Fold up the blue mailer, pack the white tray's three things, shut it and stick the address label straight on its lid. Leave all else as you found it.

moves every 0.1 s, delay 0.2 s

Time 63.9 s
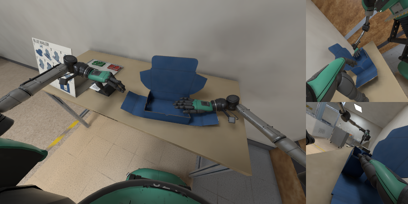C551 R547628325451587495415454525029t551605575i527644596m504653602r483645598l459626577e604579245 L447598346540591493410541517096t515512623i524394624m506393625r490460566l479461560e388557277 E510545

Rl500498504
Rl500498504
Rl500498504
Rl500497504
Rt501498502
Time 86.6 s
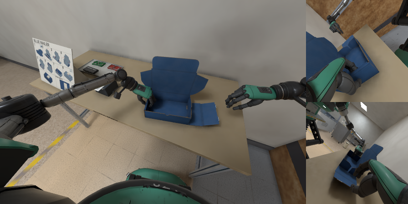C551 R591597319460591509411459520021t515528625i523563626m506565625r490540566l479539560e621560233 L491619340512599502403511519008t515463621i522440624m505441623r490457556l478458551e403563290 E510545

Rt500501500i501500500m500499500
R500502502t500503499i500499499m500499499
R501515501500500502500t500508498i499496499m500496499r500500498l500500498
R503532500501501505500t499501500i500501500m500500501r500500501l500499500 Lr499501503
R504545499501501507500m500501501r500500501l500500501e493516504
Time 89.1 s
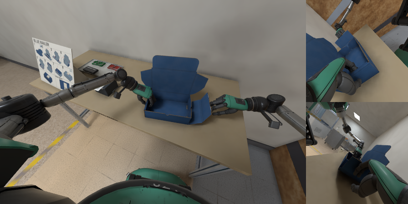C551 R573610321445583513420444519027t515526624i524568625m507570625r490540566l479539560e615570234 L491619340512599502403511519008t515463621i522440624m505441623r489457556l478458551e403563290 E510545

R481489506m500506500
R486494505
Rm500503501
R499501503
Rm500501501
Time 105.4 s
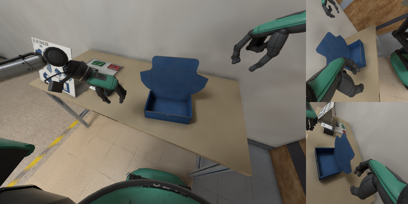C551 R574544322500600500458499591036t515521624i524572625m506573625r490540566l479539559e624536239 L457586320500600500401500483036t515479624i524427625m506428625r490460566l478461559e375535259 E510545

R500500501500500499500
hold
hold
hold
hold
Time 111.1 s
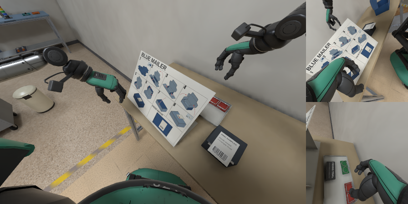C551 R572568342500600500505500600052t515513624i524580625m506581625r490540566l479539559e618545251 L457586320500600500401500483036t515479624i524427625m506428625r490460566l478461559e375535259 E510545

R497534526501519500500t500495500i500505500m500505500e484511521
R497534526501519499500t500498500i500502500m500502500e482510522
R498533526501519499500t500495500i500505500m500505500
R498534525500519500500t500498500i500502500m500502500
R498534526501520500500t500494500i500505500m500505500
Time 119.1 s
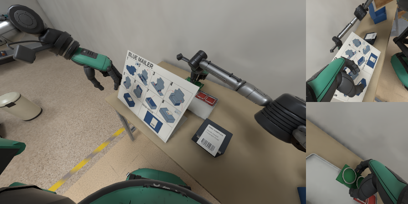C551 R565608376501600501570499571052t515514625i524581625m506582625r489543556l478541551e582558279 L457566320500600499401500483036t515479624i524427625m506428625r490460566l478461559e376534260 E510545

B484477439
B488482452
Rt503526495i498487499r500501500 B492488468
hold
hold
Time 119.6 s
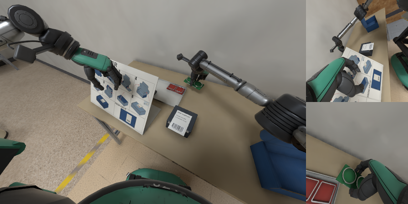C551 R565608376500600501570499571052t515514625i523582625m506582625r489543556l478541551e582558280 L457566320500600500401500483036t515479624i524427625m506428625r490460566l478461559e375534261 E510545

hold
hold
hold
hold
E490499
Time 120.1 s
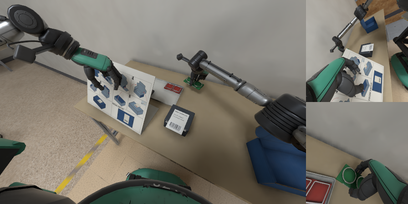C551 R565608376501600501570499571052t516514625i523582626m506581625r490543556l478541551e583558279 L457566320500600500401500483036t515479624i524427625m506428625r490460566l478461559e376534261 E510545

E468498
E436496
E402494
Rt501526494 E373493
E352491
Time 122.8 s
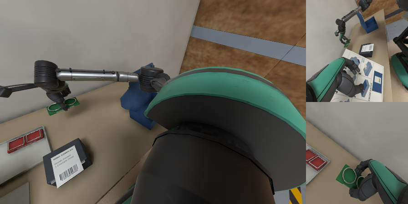C543 R409590334498600502426497567052t515514624i523581625m506582625r490543556l478541551e511555344 L398569215501600500486500401036t515479624i524427625m506428625r490460566l478461559e431537119 E437540

R544469501499485500500
R544469500499485500500
R545469500499485499500
R545469501500485499500
R544469501500485500500
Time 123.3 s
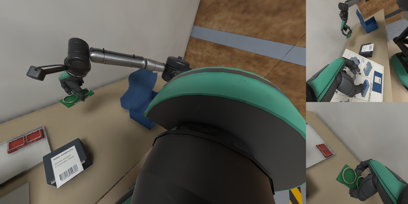C543 R430576334498600501411498546052t515514624i523581625m506582625r490543556l478541551e535545348 L398569215501600500486500401036t515479624i524427625m506428625r490460566l478461559e430537119 E437540

R544469501499485500500
R544469500499485500500
R544468500499485500500
R544468501500485500500e543483475
R544468501500485500500
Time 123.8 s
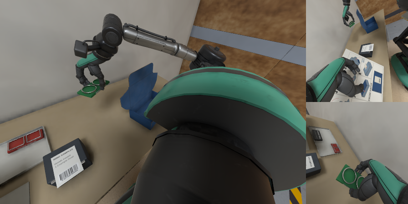C543 R452561334498600501403498522052t515514624i524581625m506582625r490543556l478541551e561531340 L398569215501600500486500401036t515479624i524427625m506428625r490460566l478461559e430537119 E437540

R544469501499485500500
R544469501499485500500
R545469501499484499500
R544470501500484499500
R542475502500485500500
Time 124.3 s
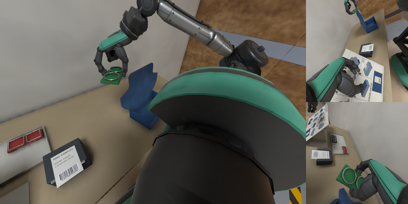C543 R474546334498600500400498497052t515514624i524581625m506582625r490543556l478541551e578528327 L398569215501600500486500401036t515479624i524427625m506428625r490460566l478461559e430537119 E437540

R538483503500485500500t502526495
R531498506499485499500
R524514508499485499500
R516530511500485499500
R511542513500485499500
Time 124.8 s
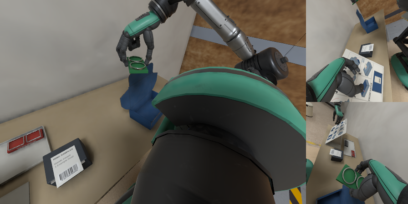C543 R493539336498600500404498471052t515514624i524581625m506582625r490543556l478541551e585530319 L398569215500600500486500401036t515479624i524427625m506428625r490460566l478461559e430537119 E437540

R508548514500485499500
R508550515500486500500
R507550514501486500500e499506502
R507550514501485500500
R507549514501485500500
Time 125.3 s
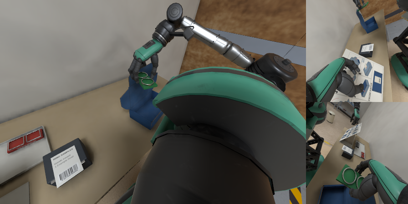C543 R498561342499600499415498448052t515514624i524581625m506582625r490543556l478541551e587532317 L398569215500600500486500401036t515479624i524427625m506428625r490460566l478461559e431537119 E437540

R507550514500486500500
R507550514500486500500
R507550514501485500500
R508549513501485500500
R507546512501486500500
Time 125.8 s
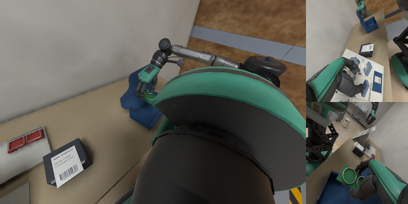C543 R502586349499600498431498428052t515514624i524581625m506582625r490543556l478541551e582534323 L398569215500600500486500401036t515479624i524427625m506428625r490460566l478461559e430537119 E437540

R505529508
R502511504501497500500
Rt503526495i498487499m500488497
hold
R500499499
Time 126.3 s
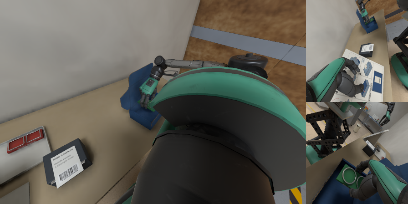C543 R504602354499600499443498418052t515514624i523581625m506582625r490543556l478541551e578534327 L398569215500600500486500401036t515479624i524427625m506428625r490460566l478461559e430537119 E437540

hold
R500501500
R499508499
R499518499
R499526499
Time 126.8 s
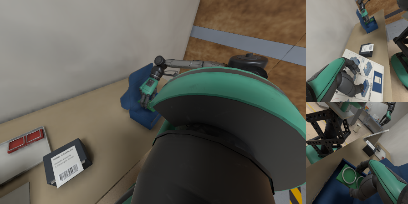C543 R504602353499600499443499418052t516514624i522582626m506581625r490543556l478541551e578534327 L398569215500600500486500401036t515479624i524427625m506428625r490460566l478461559e430537119 E437540

R499531500e494506506
R500533500
R500533500500500500500
R501532499
R500528500
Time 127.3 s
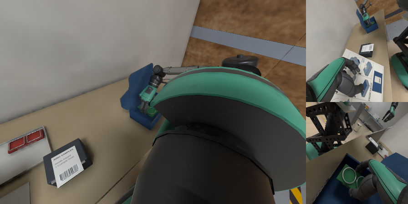C543 R503617353499600499443498418052t516514624i522582626m506581625r490543556l478541551e574537331 L398569215500600500486500401036t515479624i524427625m506428625r490460566l478461559e430537119 E437540

R501522500t500526494
R500515500
R501508500
Rt501525495i500486498m500488498
hold
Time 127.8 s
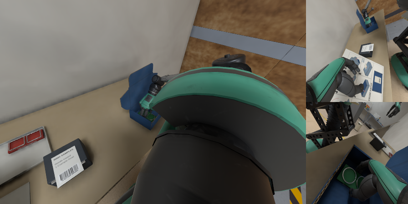C543 R503628353499600499443499418052t516514624i522582626m506581625r490543556l478541551e571537334 L398569215500600500486500401036t515479624i524427625m506428625r490460566l478461559e430537119 E437540

hold
E501500
E516499
E544497
E579495
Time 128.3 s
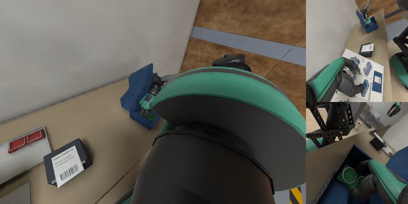C543 R504628354499600499442499418052t516514624i523582625m506581625r490543556l478541551e571537334 L398569215500600500486500401036t515479624i524427625m506428625r490460566l478461559e430537120 E438540

E612492
E637491
E648490
E645490
E628491
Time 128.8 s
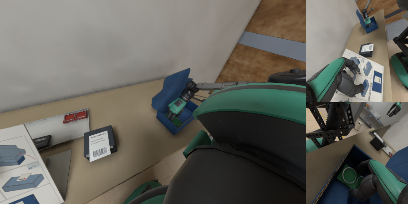C544 R560627338499600500412499453052t516514624i523581625m506581625r490543556l478541551e611537290 L404569262501600500443500418036t515479624i524427625m506428625r490460566l478461559e389537162 E464539

E598493
E561496
hold
hold
hold
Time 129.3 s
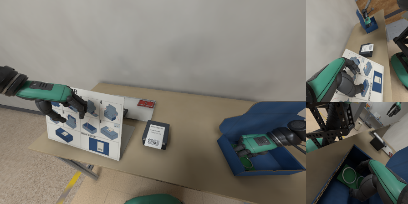C543 R610628289499600501400499507052t516514624i523581625m506581625r490543556l478541551e628538221 L437570307500600500408500461036t515479624i524427625m506428625r490460566l478461559e372537230 E496536

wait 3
R500503499t500519497i500490499m500491498
R499501499t500507500i500497500m500497500
Rt500499500i500501500m500501500
R500501500t500499500i500501500m500501500
Rt500499500i500502500m500502500
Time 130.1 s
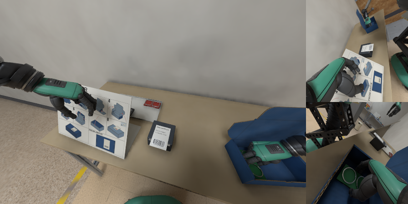C543 R611628286499600500400499509054t516513624i523582626m507582625r490543556l478541551e628538217 L438570308500600500407500463036t515479624i524427625m506428625r490460566l478461559e371537232 E498536

R501499500t500498500i500502500m500502500
R501493500t500492500i500505500m500505500r500499501l500499501
R500485500t499489500i500507500m500507500r500500503
R500475500t499493500i500505500m500505500r500499504l500499504
R500468499t499498500i500501500m500501500r501497505
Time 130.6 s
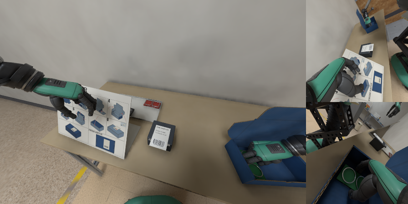C543 R611625286498600500400498509068t516505624i523589626m507588625r490543557l478541551e627537216 L438570308500600500407500463036t515479624i524427625m506428625r490460566l478461559e371537232 E498536

R500462500r500498506l501499506
R500459500t500501500
R500458500r500500502l501499504
R499457500499501500500t500499500i500501500m500501500r500500502e497501489
R491456499499505500500
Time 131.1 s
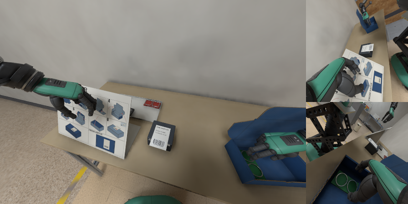C543 R611607286499600501400499509071t515504624i523590626m507589625r490540565l479539559e626535209 L438570308500600500407500463036t515479624i524427625m506428625r490460566l478461559e371537232 E498536

R483454498500511501500m500502500
R477452497500514501500i500501500
R476452496500514501500t500498500i500502500m500502500
R477453496500513500500
R477453497500513501500t500498500i500502500m500502500
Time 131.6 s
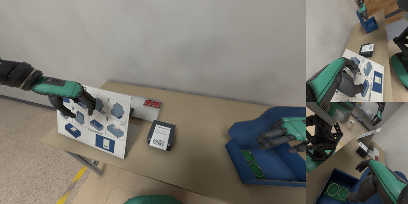C543 R603583284499600501403499525074t515502624i523592626m507592625r490540566l479539560e623533199 L438569308500600500407500463036t515479624i524427625m506428625r490460566l478461559e371537232 E498536

R477453497499514501500
R476454498499514501500t500498500i500501500m500502500e498502495
R475462502500514501500i500501500
R474472508500513501500
R473488517500514501500
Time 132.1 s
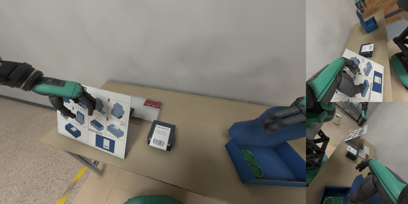C543 R591560284499600501412499548080t515499624i524594626m507594625r490540566l479539560e621534195 L438569308500600500407500463036t515479624i524427625m506428625r490460566l478461559e371537232 E498536

R471500525500514500500
R469511532500514500500
R469516533500512501500
R479513522500508501500
hold
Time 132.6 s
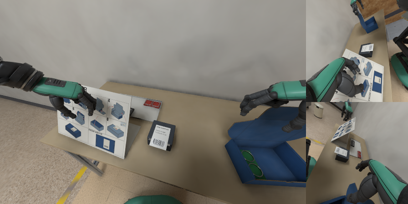C543 R576560296499600500426499567080t515499624i524594626m507594625r490540566l479539560e625531206 L438569308500600500407500463036t515479624i524427625m506428625r490460566l478461559e371537232 E498536

hold
hold
R500500500
R493505509500503500500
R481512522500508500500
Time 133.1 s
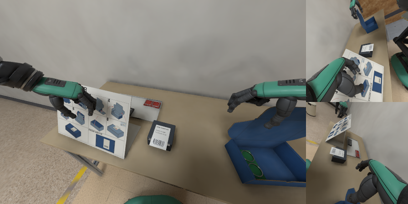C543 R574562298499600501428499569080t515499624i524594626m507594625r490540566l479539560e625530208 L438569308500600500407500463036t515479624i524427625m506428625r490460566l478461559e371537232 E498536

R471519532500512500500
R467521536500514500500
R467521537500514500500
R467520537501514500500
R467520536501514500500
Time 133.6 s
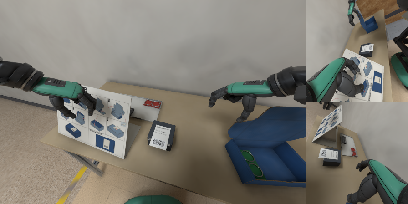C543 R562570313499600500442499582080t515499624i524594626m507594625r490540566l479539560e628533228 L438569308500600500407500463036t515479624i524427625m506428625r490460566l478461559e371537232 E498536

R466521536501514500500
R466521536501514499500
R467521537501514499500
R467521537501514499500e473520552
R467521537501514500500e469516549
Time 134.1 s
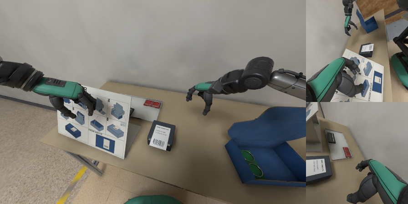C543 R545580331499600501463499593080t515499624i524594626m507594625r490540566l479539560e621544257 L438569308500600500407500463036t515479624i524427625m506428625r490460566l478461559e371537232 E498536

R467520537501514500500
R468521536501514499500
R468521536501514499500
R467521537501514499500
R467520537501514500500
